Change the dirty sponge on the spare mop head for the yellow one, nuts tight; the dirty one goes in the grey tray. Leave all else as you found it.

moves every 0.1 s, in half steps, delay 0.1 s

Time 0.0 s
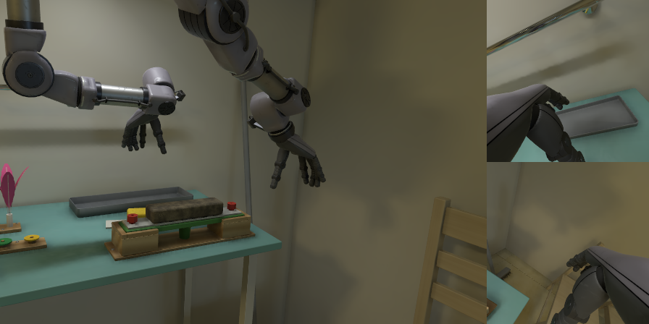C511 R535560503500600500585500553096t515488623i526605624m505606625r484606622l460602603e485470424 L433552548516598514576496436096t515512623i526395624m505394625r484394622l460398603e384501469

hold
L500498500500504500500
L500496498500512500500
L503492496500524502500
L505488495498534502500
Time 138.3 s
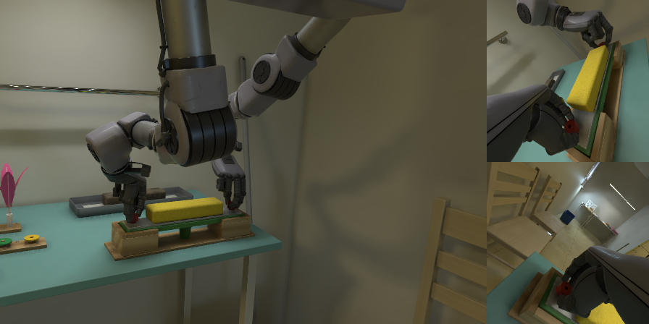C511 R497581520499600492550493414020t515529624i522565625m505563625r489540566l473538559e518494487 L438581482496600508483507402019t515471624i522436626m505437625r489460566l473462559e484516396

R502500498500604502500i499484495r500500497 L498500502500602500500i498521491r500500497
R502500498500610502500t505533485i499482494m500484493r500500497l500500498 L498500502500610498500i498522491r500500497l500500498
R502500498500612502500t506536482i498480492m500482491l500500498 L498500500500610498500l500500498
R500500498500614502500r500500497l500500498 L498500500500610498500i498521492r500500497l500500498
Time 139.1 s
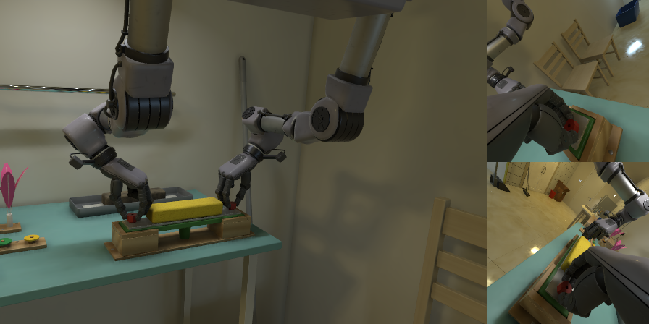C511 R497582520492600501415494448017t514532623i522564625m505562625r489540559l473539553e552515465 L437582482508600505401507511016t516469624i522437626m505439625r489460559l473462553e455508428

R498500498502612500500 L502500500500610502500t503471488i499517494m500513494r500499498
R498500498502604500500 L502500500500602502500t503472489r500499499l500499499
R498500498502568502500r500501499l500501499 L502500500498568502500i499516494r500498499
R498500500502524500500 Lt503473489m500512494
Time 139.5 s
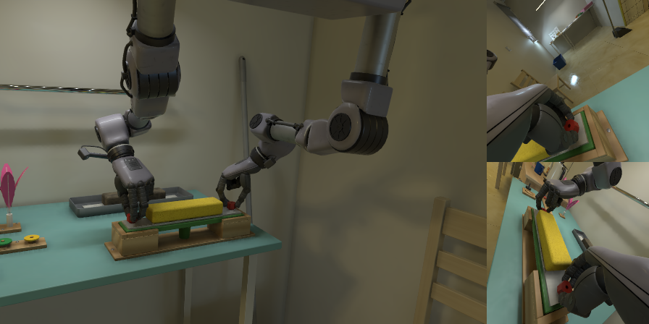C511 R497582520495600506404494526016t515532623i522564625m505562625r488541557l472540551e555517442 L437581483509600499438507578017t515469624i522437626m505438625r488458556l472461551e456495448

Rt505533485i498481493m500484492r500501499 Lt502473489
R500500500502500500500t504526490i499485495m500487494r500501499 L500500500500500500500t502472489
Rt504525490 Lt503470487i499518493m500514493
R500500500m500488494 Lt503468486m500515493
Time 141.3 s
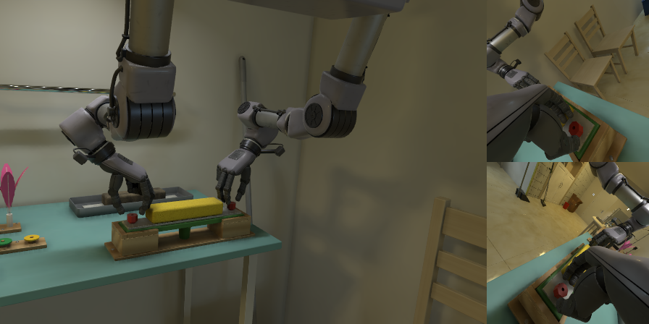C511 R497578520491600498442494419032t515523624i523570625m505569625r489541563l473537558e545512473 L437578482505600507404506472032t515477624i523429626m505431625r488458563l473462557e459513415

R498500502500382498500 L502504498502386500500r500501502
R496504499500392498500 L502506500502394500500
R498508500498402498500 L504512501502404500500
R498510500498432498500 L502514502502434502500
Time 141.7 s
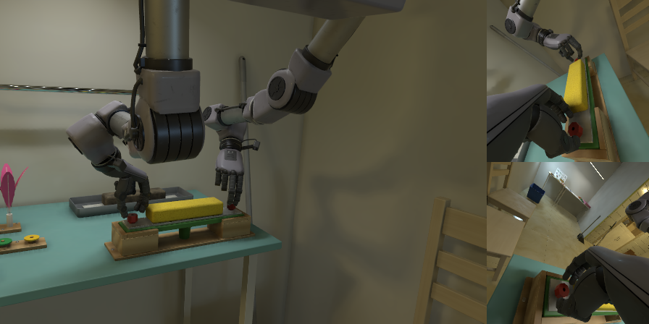C511 R497579520495600493521494403032t515523624i523570625m505570625r489540566l473537559e525500485 L438579482499600508455507411032t515477625i523430626m505430625r489460566l473463560e475517398

R498512500500462498500 L500514500502464502500
R500508500502484498500 L500510500
L500504500500496500500
hold
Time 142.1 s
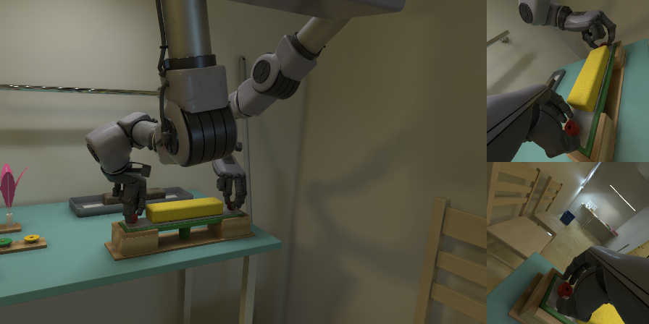C511 R497581520499600491553493415032t515523624i523570625m505570625r489540566l473537559e517494488 L438581482496600508486507401032t515477625i523430626m505430625r489460566l473463560e484516396

hold
hold
hold
R498502500t500502500i500498500m500497500 L500500500500502502500t500495500i500505500m500504500
Rt500505500i499494500m500494500 Lt500494500i499507500m500507500
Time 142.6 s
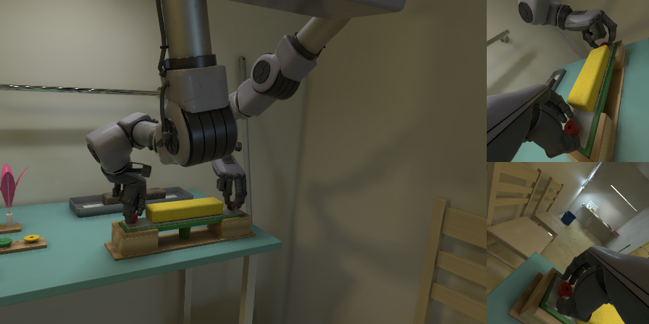C511 R497581520499600492553493415032t515523624i523570625m505570625r489540566l473537559e517494487 L438581482496600508487507401032t515477625i523430626m505430625r489460566l473463560e484516396

R500500500500502500500t500508501i499491500m500491500 L500500500t500494500i499507500m500505500
Rt500509501i500496500m500495500 Lt500499500i499507500m500505500
Rt501500500i500501500m500495500 L500500500500502500500t500498499i500503499m500501499
R500500500500508500500t502513496i499493498m500494497r500500499 L500500500500510500500t501483495i499509497m500507497r500500499l500500499
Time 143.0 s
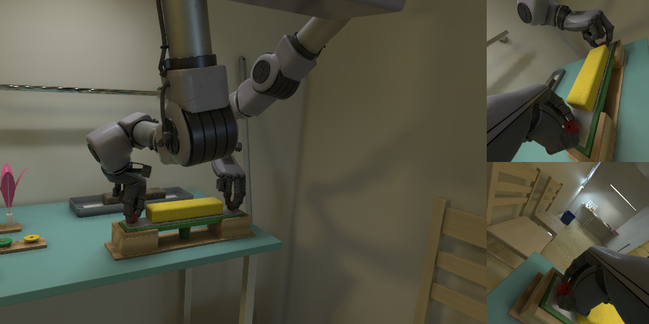C511 R497581520499600492552493415021t514528625i522565626m505564626r489540566l473537559e517494487 L438581482496600508486507401022t515473625i522437626m505436626r489460566l473463560e484516396

R500502498500546500500t504528488i499484494m500486493r500500497l500500498 L500502498500544500500t503467487i499516494m500513494r500500497l500500497
R502502498500586500500t504531487i499483494m500485492 L498502500500582500500t505459480i498521491m500518491
R502500500500604502500t504530487r500500497l500500497 L498500502500602500500i498521491m500518491r500500497l500500497
R502500498498612502500t504533485i499482493m500484492r500500497 L498500500500610500500i498522491m500519491r500500497l500500498
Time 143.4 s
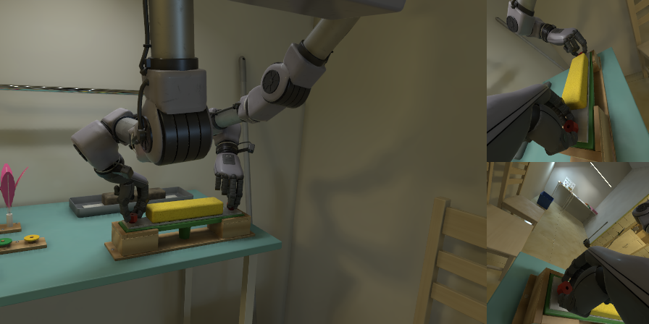C511 R497582520496600493513494401017t515531624i522563625m505562625r489540563l473537557e524499486 L438582482498600509448506415017t514469624i522438625m505437625r489460563l473462557e475517398

R502500498498614502500t505536482i498480492m500482491l500500498 L498500502498612498500t506461481l500500498
R502502498500610502500r500500497l500500498 L498500502498608498500r500500497l500500498
R501502496500614502500l500500498 L498500502498612500500t506463483i498521492m500517492l500499498
R499502496500614500500t505535483r500501497l500501498 L500502502498610500500t504467485i498520492m500515492r500499497l500499498
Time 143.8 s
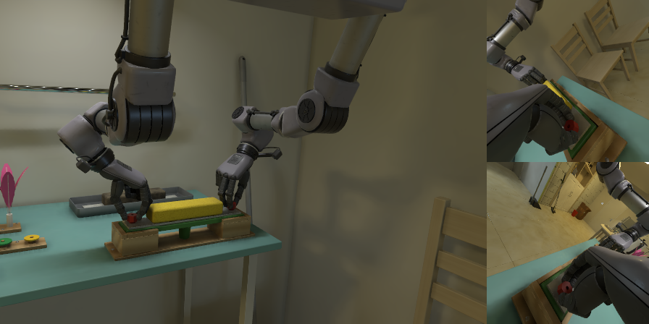C511 R497582520492600498436493424017t514532623i522563625m505563625r489540559l473537555e544511475 L437582482506600507402507480017t515469624i522437626m505438625r489460560l473462554e459513415

R499502496500614500500 L500502502498610500500t504469487i499518493m500514493l500499498
R498502498500610500500 L502500502500608502500t504471488i499517494m500513494r500499498l500499498
R498502498502614500500r500501499l500501498 L502500502500612502500t504472489r500499499
R498500498502606500500 L502500502498606502500r500499499l500499499
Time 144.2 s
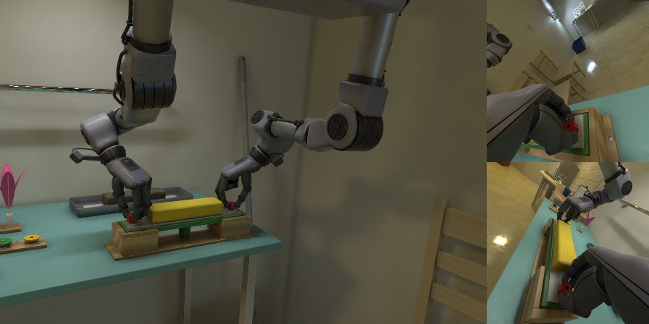C511 R497582520493600504400493497017t514531623i522563625m505562625r488541557l473538553e557517454 L437582482509600501418506558017t515470624i522437626m505437625r488459557l473461552e455502439

R498500498502564500500 L502500502498564502500r500499499l500499499
R500500500502526500500r500501499l500501499 L502500500498526502500r500499499
Lt503471488
Lt502478492i499513495m500510496
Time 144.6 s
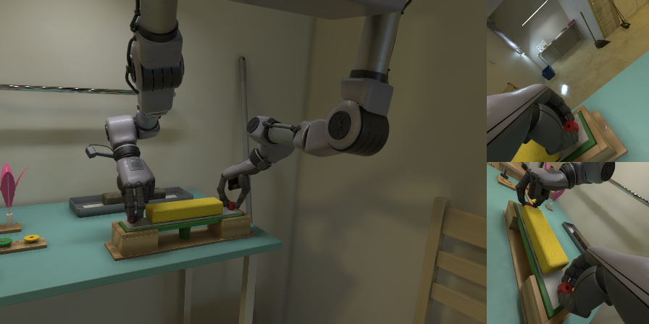C511 R497582519495600507407493536017t514531623i522563625m505563625r488542556l472540551e554516439 L437582482508600497447507584017t515470624i522437626m505438625r488457556l472460551e456493450

Rt504527489i499485495m500486494 L500500500500500500500t502484495i499510497m500507497
Rt501510497i500495498m500495498 Lt501494499i500503499m500503499
R500498500500498500500t500499500i500501500m500501500 Lt501500500i500499500m500499500
R500496500500496500500 L500496500500496500500
R500492500500490500500 L500492500500490500500t500500499i500499500
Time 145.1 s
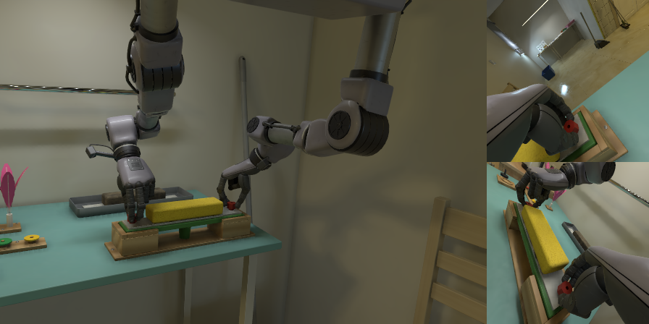C511 R497582519495600507407493535019t514530624i522564625m505564625r488543556l472540551e554516439 L437582482508600497447507584020t515471624i522436626m505436625r488457556l472460551e457493450

R500488500500464500500t500500499i500501500m500501500 L500488500500464500500m500500499
R500486502500434500500t500498500i500503500m500503500 L500486500500436500500t500502500i500497500m500497500
R501488504500408500500t500494500i501506500m500506500r500499503l500499503 L500490498500410500500t500506500i501493499m500493500r500501503l500501503
R501492504500392500500m500505500r500498506l500499504 L500494498502394500500t500505501i501494500m500495501r500501505l500501504
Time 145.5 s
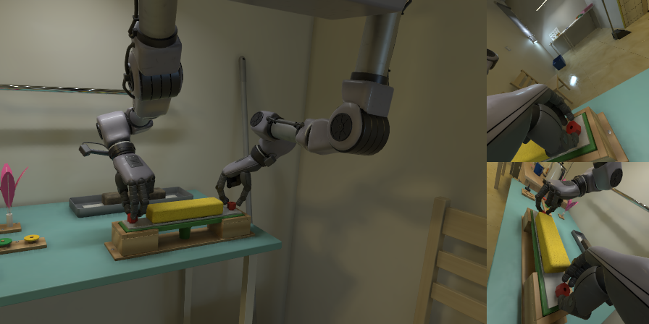C511 R497580519494600506401493510023t514528623i522566625m505565625r488543556l472540551e556517445 L437579483508600499427507567022t515472624i522435626m505435625r488457556l472460551e457498444

R502496502500386500500t501497501i500502500r500498508l500499505 L501496496502388498500t500503500i500497500r500501505l500501505
R500498502498382500500r500499506l500499505 L501498496500386498500r500501506l500501505
R500498502498382500500r500499504l500499504 L501500496500386498500i500501500r500501505l500501504
R498498502498384500500l500499503 L504502501502386498500m500499500r500501504l500501503
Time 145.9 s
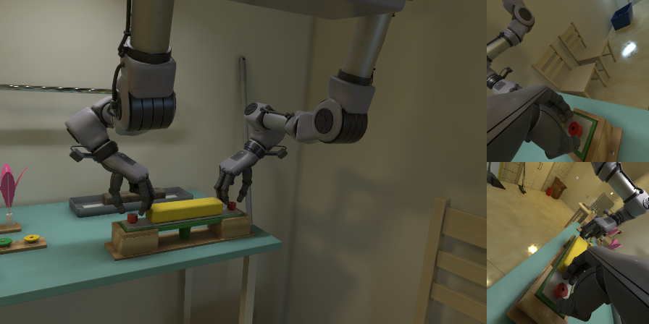C511 R497579520491600500426494434032t515523624i523570625m505569625r489540564l473538556e550514468 L437578482505600505400506493032t515477624i523429626m505431625r489459562l473461556e457511422

R498502500498384498500 L504504499502386498500
R498502500498384498500r500500501 L504506499502386500500m500498500
R498504500498392498500 L502508500502394500500m500499500
R500508500500402498500 L504510501502406500500
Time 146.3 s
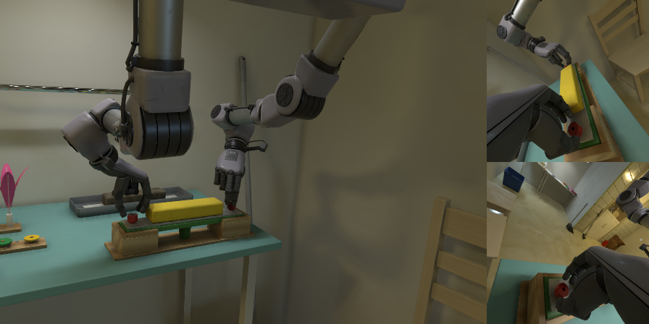C511 R497579520494600493502493400032t515523625i523570625m505570625r489540565l473538559e529503483 L437579482500600507439506421032t515477624i523430626m505430625r489460566l473462559e470517401

R498510500500430498500 L502514500502434502500
R498512500500462498500 L502514500502464502500
R498508500500484498500 L500510502502486502500
R498502500
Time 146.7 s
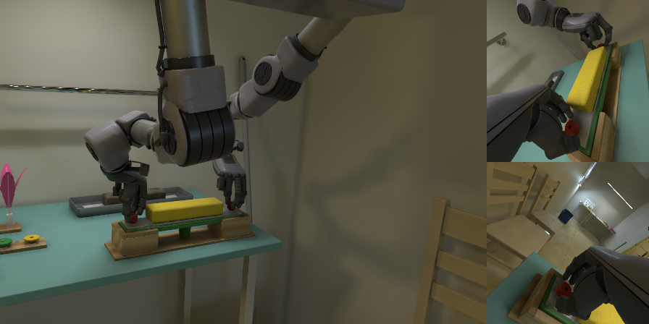C511 R497581520499600491551493414032t515523625i523570625m505570625r489540566l473538559e518494488 L438581482496600507485507401032t515477624i523430626m505429625r489460566l473462559e484516396

R498500500500500500500
L502500500500500500500
R502500500t500503500i500499500m500498500 Lt500499500i500502500m500502500
Rt500506500i500496500m500495500 Lt500496500i499506500m500505500
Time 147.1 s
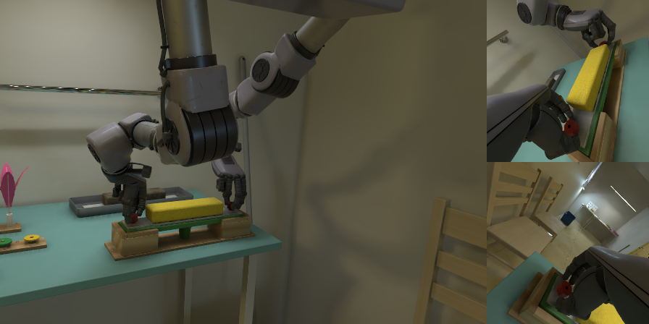C511 R497582520499600491553493415032t515523625i523570625m505570625r489540566l473538559e517493488 L438582482496600508486507401032t515477624i523430626m505429625r489460566l473462559e485516396

R500500500502502500500i499492500m500492500 Lt500492500m500509500
R500500500t500505500i499491500m500495500 L500500500t500490501i499506500m500505500
Rt500505500i500496500m500499500 L500500500500502500500t500500501i499506500m500505500
Rt501509497i500498499m500497498 Lt501494498i500505498m500504498
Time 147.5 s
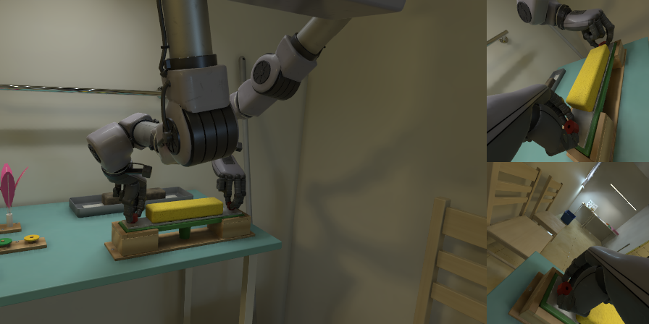C511 R497581520499600492552494415022t515528625i522564626m505564626r489540566l473538559e518494487 L438581482496600508486507401021t515472625i522435626m505436626r489460566l473462559e485516396

R500502500500508500500t503525491i499491496m500489495r500500498l500500498 L500500500500508500500t502478492i499512496m500511495r500500498l500500498
R500502498498546500500t505537482i499482493m500482491r500500497 L498502498500544500500t504464484i499517493m500516492r500500497
R502500498500586500500t505538481i498480492m500480491l500500497 L498500500500584500500t505462481i498519492m500517491l500500497
R502500498500606500500t505538481r500500497 L498500502500604498500t505461481i498521492m500519491r500500497
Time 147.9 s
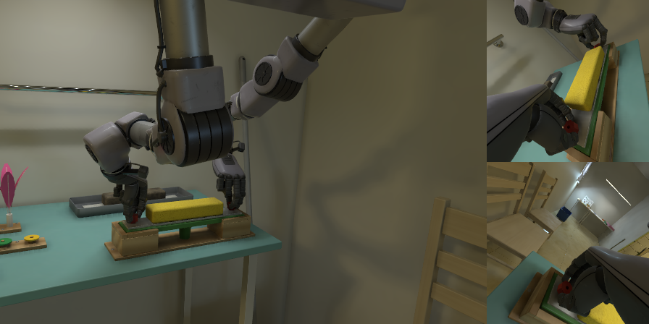C511 R497582520498600492540493408018t515531624i522564625m505564625r489540564l473538558e520496487 L438582482496600508473507404017t515470624i522438625m505438625r489460564l473462558e480517396

R503500496500612502500r500500497l500500498 L498500500500610498500r500500497l500500498
R500500498500612502500l500500498 L498500500500610498500l500500498
R500502498500612502500r500500497l500500498 L498500502500610500500t505463482r500499497l500500498
R500502498500612502500 L500500502498610500500t504465484i498519493m500517492l500499498
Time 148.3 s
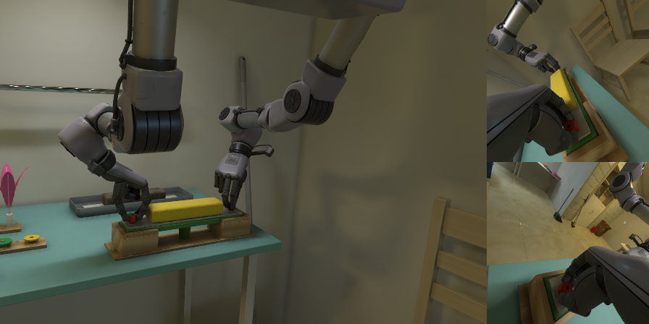C511 R497582520493600497461494408017t514532624i522564625m505564625r489540561l473538555e539509478 L437582482503600509413507452016t515470624i522438625m505439625r489460560l473462555e461515410

R498502498500612502500t507536482r500501497l500501498 L502502502498610500500t502468486i499518493m500515492r500499497l500499498
R498502498500614502500 L502502502498612500500t501470488i499517494m500514494l500499498
R498502498500612500500t508535483i498481493r500501498l500501498 L502500502498610502500t501472489i499516494m500513494r500499498
R498502498502612500500 L502502502498612502500t501473489i499515494l500499499
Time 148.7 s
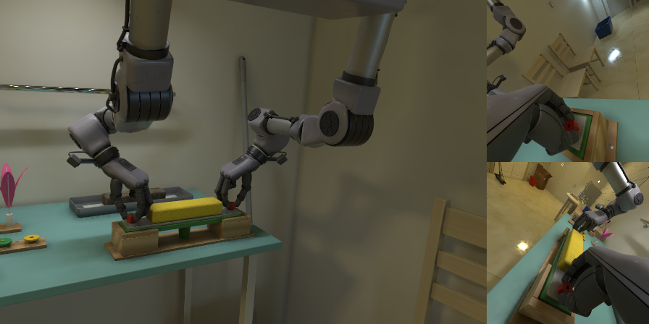C511 R497582520492600502406493466017t513532624i522563625m505564625r488541557l473538553e556517460 L437582482509600504405507530017t516470624i522438626m505439625r488459557l473461552e454505434

R498500500502602500500 L504502503498602502500t501474490i499514495m500512494r500499499
R500500500502566500500t506534484i499482493m500482491r500502499l500501499 L504500503500566500500l500499499
R500500502502524498500 L502500500500524500500t501472489i499516495m500514494
Rl500501499 Lt501470488i499517494m500514493
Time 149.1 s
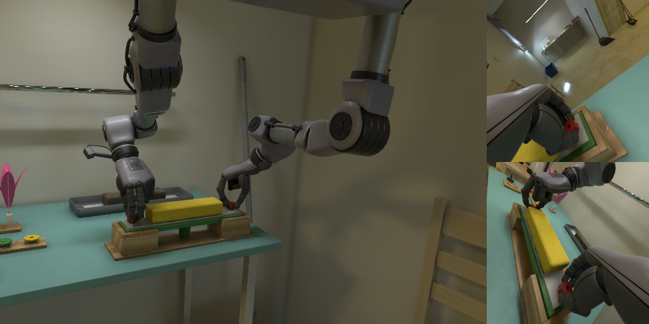C511 R497582519494600506406492534017t514532624i522564625m505564625r488542556l473539551e554516439 L437582482509600497445507583017t516470624i522437625m505438625r488457556l472460551e456493450

Rt506533484l500501500 Lt501470487m500515493
Rt505526490i499487496m500486494 Lt501477492i499513496m500511495
Rt501509498i500495499m500495499 L502500500t501492498i500504499m500504499
R500498500t499500500i500501500m500501500l500499500 L502498500t501500500i500499500m500499500
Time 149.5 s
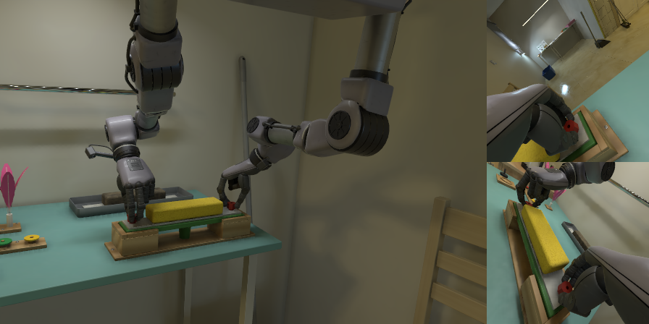C511 R497582519495600507407493536017t515531624i522564625m505563625r488543556l472540551e554516438 L437582482509600497446507584017t515470624i522438626m505438625r488457556l472460551e456493450

R500496500500496500500t500500499 L502496500500498500500t500501500
R502494500500490500500t500500499i500501500 L500494500500490500500i500499500m500499500
R502488502500464500500i500501500m500500499 L500488500500464500500
R500486502500434500500t500498500i500503500m500503500 L498486500500434500500t500502500i500497500m500497500
